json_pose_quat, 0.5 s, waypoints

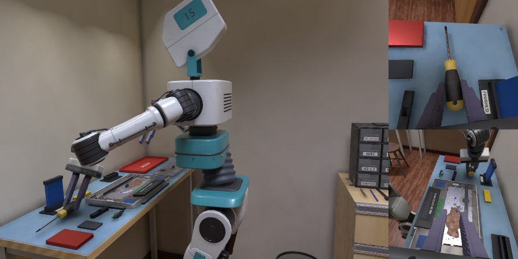R 373 -106 206, 0 78 -63, 100 0 0, 26. L 462 318 40, 13 48 -87, 98 7 18, 31. Base. Camera -277 1112 449, 30 -94 -14, -95 -30 -2
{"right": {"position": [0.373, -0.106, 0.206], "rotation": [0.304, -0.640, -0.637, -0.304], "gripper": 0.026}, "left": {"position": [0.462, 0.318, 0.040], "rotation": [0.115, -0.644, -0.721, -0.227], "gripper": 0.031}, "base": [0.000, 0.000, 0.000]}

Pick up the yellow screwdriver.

{"left": {"position": [0.459, 0.305, 0.124], "rotation": [0.101, -0.697, -0.670, -0.235], "gripper": 0.000}}
